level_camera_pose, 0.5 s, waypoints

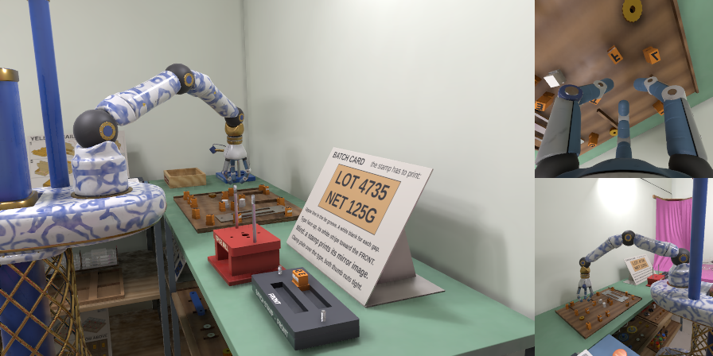R -137 332 1757, -4 99 14, 70 -8 71, 34, tips 0 -25 146, 22 13 147, -22 13 146. Base. Camera 422, -1 18 98, 100 3 0
R466583689496599514570492571034t500500500i500500500m500500500 B500500500

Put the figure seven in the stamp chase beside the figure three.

R460587708497599517575492565034m500501500
